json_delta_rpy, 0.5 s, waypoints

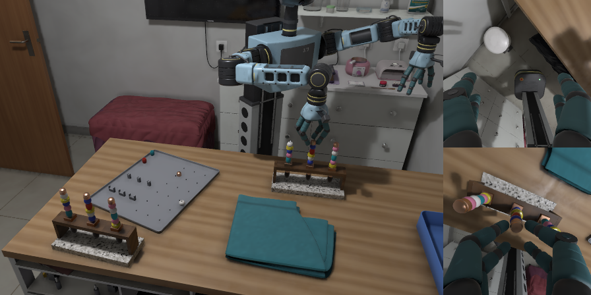R 516 -297 1044, 0 0 -100, -37 -93 0, 21, tips 19 -19 131, 19 18 131, -19 18 131, -19 -18 131. L 562 185 1139, 0 0 -100, 0 -100 0, 112, tips 19 66 131, 19 -66 131, -19 -66 131, -19 66 131. Base. Camera 1245 -1132 1657, -72 47 -52, 55 84 0

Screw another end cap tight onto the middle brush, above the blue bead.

{"right": {"position": {"x": 6.1, "y": -22.0, "z": 0.5}, "rotation": {"roll": 0.6, "pitch": 0.0, "yaw": 74.5}, "thumb": {"thumb_x": 0.0, "thumb_y": 0.1, "thumb_z": 0.0}, "index": {"index_x": 0.0, "index_y": -0.2, "index_z": -0.1}, "middle": {"middle_x": 0.0, "middle_y": -0.3, "middle_z": -0.1}, "ring": {"ring_x": 0.0, "ring_y": -0.3, "ring_z": 0.1}}, "left": {"position": {"x": 0.0, "y": 0.0, "z": 0.1}, "rotation": {"roll": 0.0, "pitch": -0.1, "yaw": 0.0}}, "base": {"forward": 0.0, "left": -0.1, "turn_left": 0.0}}
